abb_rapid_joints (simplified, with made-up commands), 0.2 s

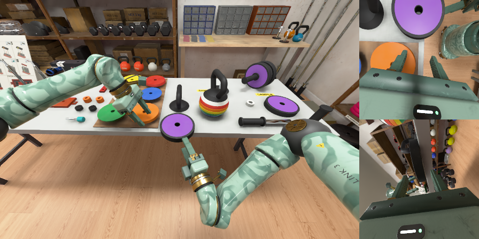R joints 90 11 -136 122 10 -128 78, 454 3 14, 91 41 2, 1 2 -100, 58. L joints 91 46 -75 94 -109 96 -81, 543 171 69, -1 -41 -91, -99 14 -5, 60. Torso joints 244. Base. Head 4 45. Camera 188 5 420, 71 5 -71, 7 -100 0
T_ROB_R: MoveAbsJ [89.5,11.5,-136.3,122.1,10.1,-127.9,77.7], v10, fine, tool0;
T_ROB_R: g_MoveTo 57.6;
T_ROB_L: MoveAbsJ [91.4,46.0,-75.4,94.5,-108.9,95.9,-81.0], v10, fine, tool0;
T_ROB_L: g_MoveTo 60.1;
Set_torso [243.8];
Set_base [0.0,0.0,0.0];
Set_head [3.9,44.9];

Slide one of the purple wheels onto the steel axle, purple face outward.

T_ROB_R: MoveAbsJ [89.4,11.6,-136.1,122.0,10.2,-128.1,77.6], v10, fine, tool0;
Set_base [-0.1,0.0,0.0];
